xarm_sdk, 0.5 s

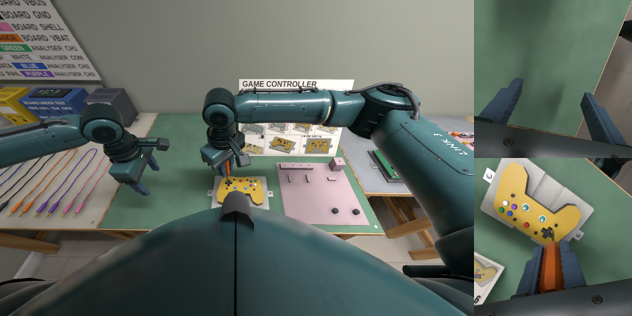R 371 30 144, -1 -1 -100, -72 69 0, 19. L 349 256 128, 0 0 -100, -100 2 0, 74. Base. Head 0 52. Camera 105 0 535, 62 0 -78, -1 -100 0
right.set_servo_cartesian([370.9, 30.0, 143.9, -180.0, -0.7, -134.0])
right.set_gripper_position(151)
left.set_servo_cartesian([349.2, 256.3, 127.7, -179.8, 0.0, -91.0])
left.set_gripper_position(574)
base.move(0.0, 0.0, 0.0)
head.move(-0.3, 51.6)

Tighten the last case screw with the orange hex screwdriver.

right.set_servo_cartesian([366.2, 33.4, 139.7, -179.9, -0.8, -107.6])
right.set_gripper_position(0)
left.set_servo_cartesian([349.0, 256.0, 127.8, -179.8, 0.0, -91.0])
base.move(0.1, 0.0, 0.0)
